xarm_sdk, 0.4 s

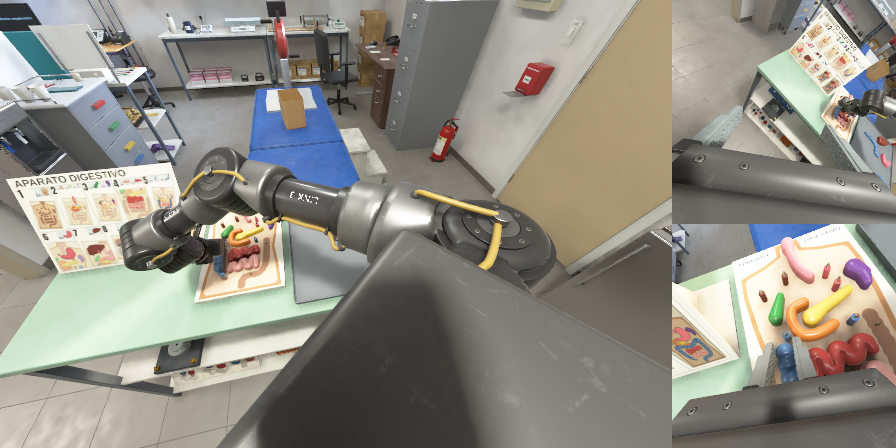R 668 -147 897, 47 -47 -75, -70 -71 0, 24. L 375 432 1213, 72 -30 -63, -13 -95 29, 110. Base. Head -50 49. Camera 100 -60 1487, 42 -51 -75, -77 -64 0
right.set_servo_cartesian([668.0, -147.2, 896.5, -179.9, -41.7, -44.8])
right.set_gripper_position(188)
left.set_servo_cartesian([375.4, 432.2, 1213.5, 155.2, -45.9, 10.3])
left.set_gripper_position(850)
base.move(0.0, 0.0, 0.0)
head.move(-50.1, 48.6)

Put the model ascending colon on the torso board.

right.set_servo_cartesian([669.1, -147.5, 886.0, -180.6, -41.4, -44.3])
right.set_gripper_position(4)
left.set_servo_cartesian([375.4, 431.9, 1213.6, 155.2, -45.9, 10.3])
base.move(0.0, -0.1, 0.0)
